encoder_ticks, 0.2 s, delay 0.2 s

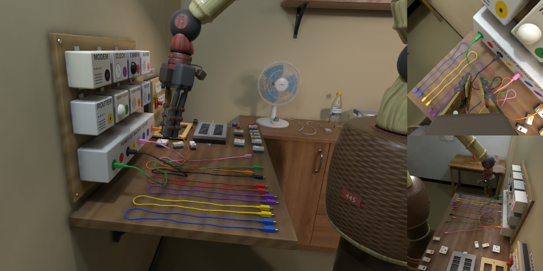R joints 25 26 25 80 13 41 -53, 666 -246 185, 18 7 -98, 33 -94 -1, 18. Torso joints 316. Base. Camera 859 451 405, -38 -87 -31, -92 38 4
2327,2349,2334,2959,2192,2513,1445,18,316,0,0,2048

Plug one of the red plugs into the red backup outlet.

2341,2310,2363,2996,2225,2582,977,18,316,0,0,2048
